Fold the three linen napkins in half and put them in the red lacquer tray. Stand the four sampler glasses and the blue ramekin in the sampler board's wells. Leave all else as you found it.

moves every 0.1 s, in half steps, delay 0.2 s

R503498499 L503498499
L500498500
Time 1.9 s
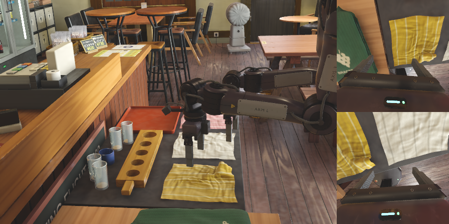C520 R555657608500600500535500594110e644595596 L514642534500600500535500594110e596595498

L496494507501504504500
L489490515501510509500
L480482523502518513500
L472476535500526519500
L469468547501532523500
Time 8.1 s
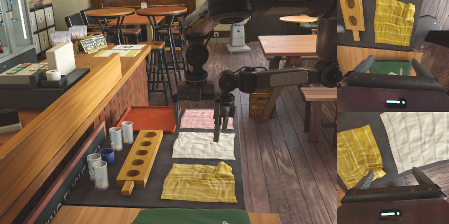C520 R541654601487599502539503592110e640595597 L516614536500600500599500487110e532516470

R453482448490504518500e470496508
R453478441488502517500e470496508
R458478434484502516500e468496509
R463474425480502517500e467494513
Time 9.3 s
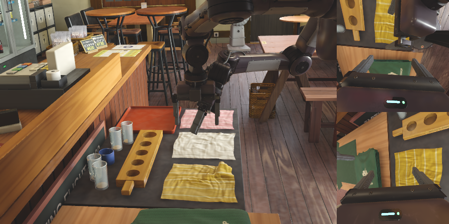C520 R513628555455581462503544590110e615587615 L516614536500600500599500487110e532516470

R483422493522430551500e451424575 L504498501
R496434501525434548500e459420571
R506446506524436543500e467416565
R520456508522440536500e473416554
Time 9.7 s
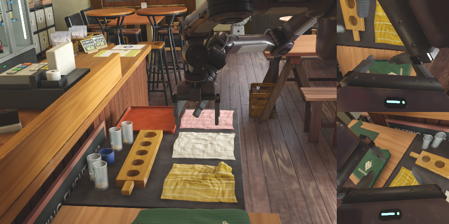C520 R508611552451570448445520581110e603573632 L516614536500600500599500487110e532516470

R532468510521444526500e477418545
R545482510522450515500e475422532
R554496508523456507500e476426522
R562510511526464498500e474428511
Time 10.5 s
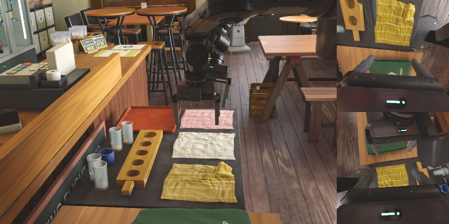C520 R526606557478582447403488522110e593538648 L516614536500600500599500487110e532516470

R554524555536494484500e476446482
R548518561536498486500e477454480
R539512563535500488500e479454481
R532508560530502491500e485460481
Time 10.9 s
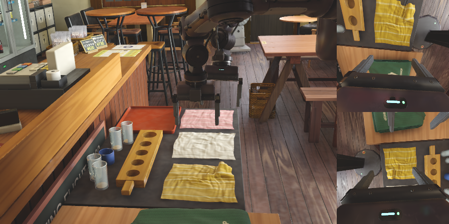C520 R539611567492595470401496513110e587525646 L516614536500600500599500487110e532516470

R527502555527502494500e490466486
R523500547523502495500e490472484
R515498538518502495500e492478487
R511498526513502498500e494488492
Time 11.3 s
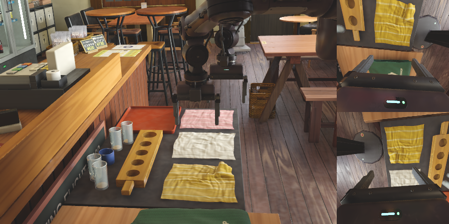C520 R545613580498600492401499514110e585516643 L516614536500600500599500487110e532516470

R507498517e497494495
R506498506503500499500
R504498501
hold
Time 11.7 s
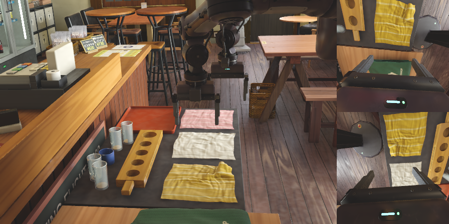C520 R547613585500600500401500515110e584513641 L516614536500600500599500487110e532515470

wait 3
R504498499
R506498500
hold
hold
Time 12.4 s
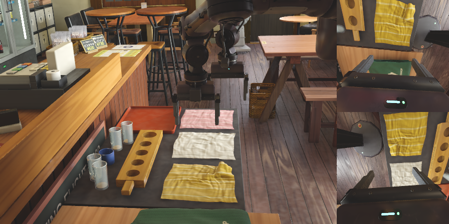C520 R547613585500600500401500515110e584512641 L516614536500600500599500487110e532515470

hold
R502500501 L502500501
R502508501e499510497 L502508501e498510506
R504520501e499522497 L504520501e498522506
R504530501e500532500 L504530499e498532506
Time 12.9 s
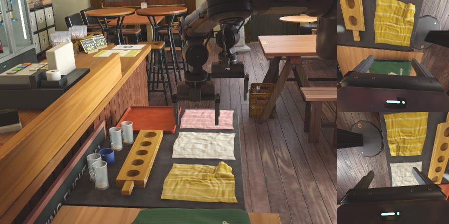C520 R547613585500600500401500515110e584512641 L516614536500600500599500487110e532516470

R502538501e498540499 L502538501e498540506
R502544501e497544497 L502544501e498542508
R503544499e497542497 L502544501e498542506
R504540501e499540497 L504538499e499542504
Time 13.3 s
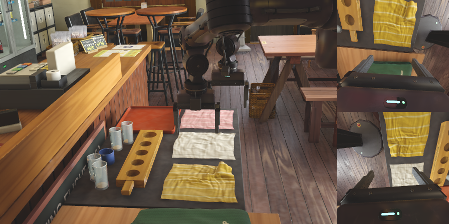C520 R547621585500600500401500515110e584519641 L516622537500600500599500487110e532522471

R504536501e500540500 L504536499e499540504
R504536501e498542499 L504536499e501540504
R504536501e499540497 L502536501e498540506
R502538501e499540497 L502538501e498542506
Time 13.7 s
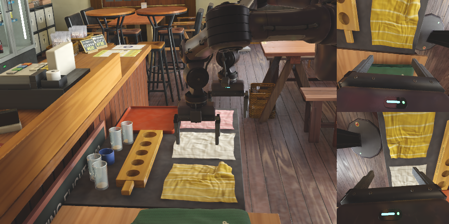C520 R547630585500600500401500515110e584528641 L516632536500600500599500487110e532531471

R502540501e499542497 L502540501e498542506
R502542501e499544497 L502540501e498544506
R503540499e498544499 L502540501e499544504
R503534499e498538499 L504532499e500538506
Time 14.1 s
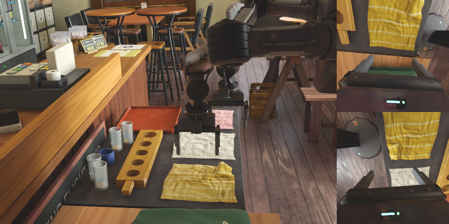C520 R547639585500600500401500515110e584537641 L516641536500600500599500487110e532540471

R502534501e500536500 L504532499e499536504
R504538501e500542500 L502538501e498542506
R504538501e500542500 L502540501e498542506
R502540501e499542497 L502540501e498542506
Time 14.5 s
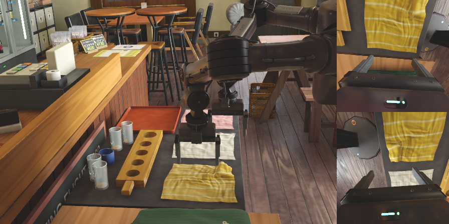C520 R547648585500600500401500515110e584546641 L516649536500600500599500487110e532548471

R502542501e499544497 L502540501e499544504
R502540501e498544499 L502538501e501544504
R502532501e500540500 L503532499e499540502
R503522499e500530500 L504524499e499532502
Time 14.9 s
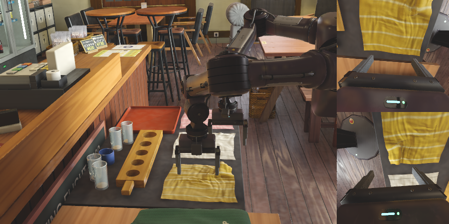C520 R547657585500600500401500515110e584555641 L516659536500600500599500487110e532558471

R504512499e500518500 L504514501e499520504
hold
R502500501 L502498501
hold
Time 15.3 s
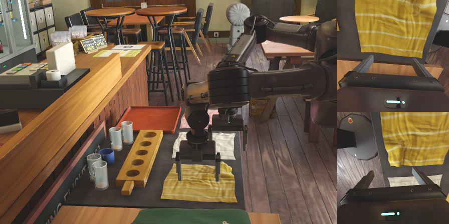C520 R547661585500600500401500515110e584561641 L516663536500600500599500487110e532564470

hold
hold
R502518501500500500460 L502518501500500500460
R502536501499500502460 L503536499500500500460
R502540501499500502460 L503540499500500500460
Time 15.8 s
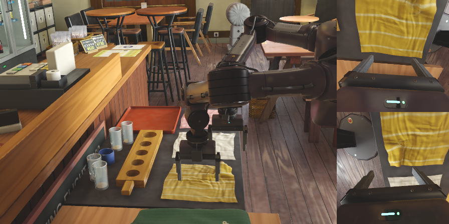C520 R547661585500600500401500515110e584561641 L516663536500600500599500487110e532564470

R501534503 L502534501
R502520501 L502520501499498502460
R503506499500500500460 L502506501500500500460
R504500501500500500460 L502498501500500500463
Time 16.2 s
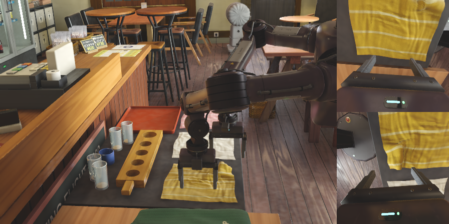C520 R547669585500600500401500515096e583566640 L516671536500600500599500487089e531569472

R504498501500500500470
hold
hold
R502500501
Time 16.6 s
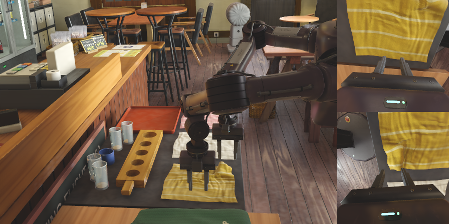C520 R547670585500600500401500515039e583567640 L516672536500600500599500487038e531569472

hold
hold
hold
R502498501500500500462
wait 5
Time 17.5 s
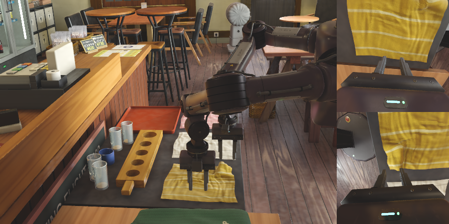C520 R547670585500600500401500515038e583567640 L516672536500600500599500487038e531569472

hold
hold
hold
hold
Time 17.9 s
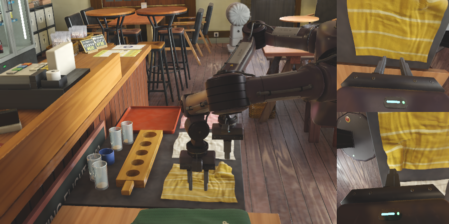C520 R547670585500600500401500515000e583567640 L516672536500600500599500487038e531569472

R504508499
R511522499
R511534499
R506542500
R504538499e493518489
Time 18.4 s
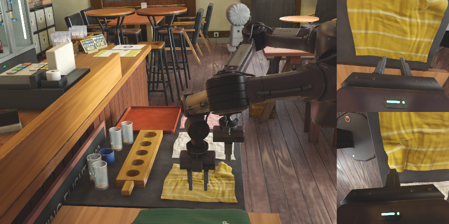C520 R548674585500600500401500515000e583568640 L516672536500600500599500487038e531569472

R502528501
R502518501
hold
hold
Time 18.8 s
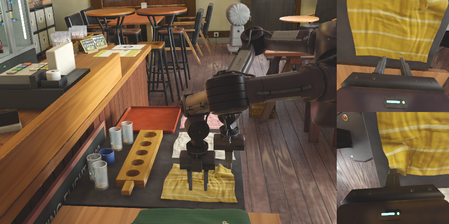C520 R548681585500600500401500515000e582572639 L516672536500600500599500487038e531569472

hold
R503504499
R503506499
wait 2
R516506501
R530506503
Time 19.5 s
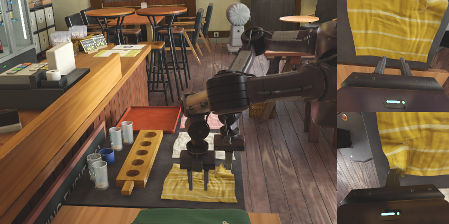C520 R548681585500600500401500515000e582573638 L516672536500600500599500487038e531569472

R544506507
R548504509
R537494508501500498500
R520480504
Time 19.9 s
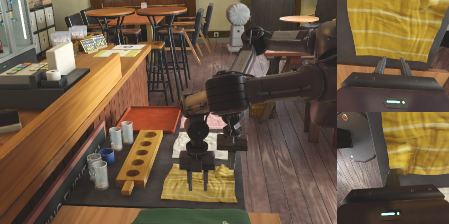C520 R552681585499600500401499515000e583573641 L516672536500600500599500487038e531569472

R502462501
R495452503
R480460504500502500500 L503498499500502500500
R465476506e493482489
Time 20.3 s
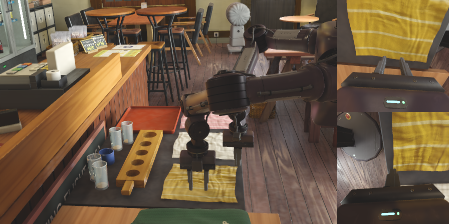C520 R557677586500600500401500515000e585571643 L516672536500600500599500487038e531569472

R441488509500502500500e484488478 L502498501500504500500e498496508
R421496513500504500500e478498470 L503498499500506500500
R412498514500504500500 L502496501500506500500
R416500514500504500500 L504500499500506500500
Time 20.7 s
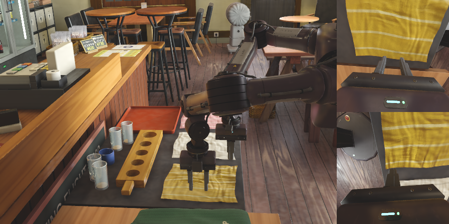C520 R548671588500600500401500516000e584567642 L516672536500600500599500486038e531569472

R434498511 L502496501
R458498506 L503496499500502500500
R480498504
R495498503
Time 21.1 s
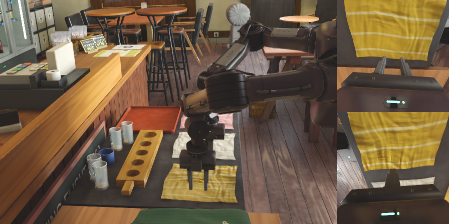C520 R530671591500600500402500519000e579567635 L516672536500600500598500482038e531568472

hold
hold
R499514502500500500538 L502514501
R496528501500498500500 L502530501499498502500
